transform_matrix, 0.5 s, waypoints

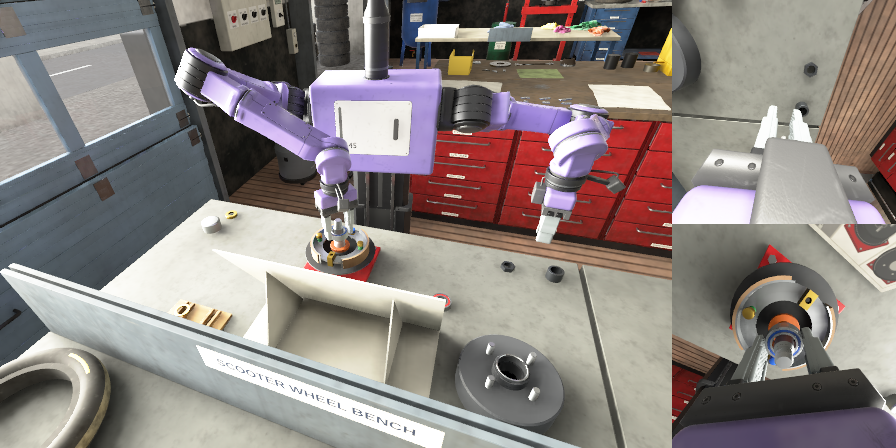R 317 -63 119, 0 1 -100, 59 -81 0, 49. L 332 410 172, 0 0 -100, -97 23 0, 21. Base. Camera 1023 128 672, -78 -22 -59, -22 97 -7
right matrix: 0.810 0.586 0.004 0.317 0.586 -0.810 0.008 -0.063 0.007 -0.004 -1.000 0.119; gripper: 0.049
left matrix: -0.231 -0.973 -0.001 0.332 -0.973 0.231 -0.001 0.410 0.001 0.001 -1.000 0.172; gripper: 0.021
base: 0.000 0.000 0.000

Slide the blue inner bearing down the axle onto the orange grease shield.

right matrix: 0.805 0.593 0.000 0.317 0.593 -0.805 0.004 -0.062 0.003 -0.003 -1.000 0.088; gripper: 0.039
left matrix: -0.222 -0.975 -0.003 0.331 -0.975 0.222 -0.001 0.409 0.001 0.003 -1.000 0.171
